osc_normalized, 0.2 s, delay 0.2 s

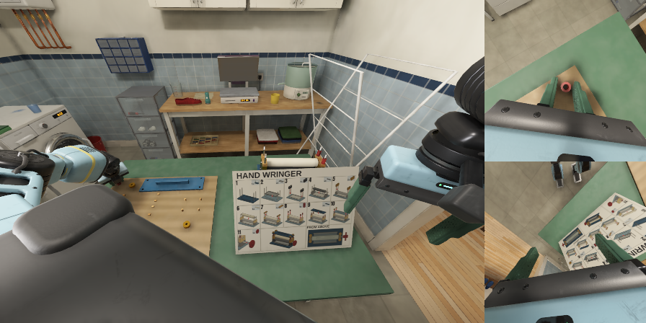R 346 -116 1193, 0 0 -100, 0 100 0, 110. L 314 844 850, 10 49 -87, 97 -24 -3, 29. Base. Head 27 40. Camera 104 39 1441, 68 35 -64, 45 -89 0

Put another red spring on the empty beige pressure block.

[0.000, 0.000, 0.000, 0.000, 0.000, 0.000, -1.00, 0.000, 0.000, 0.006, 0.000, 0.000, 0.000, 0.87, 0.000, 0.000, 0.000, 0.000, 0.000]
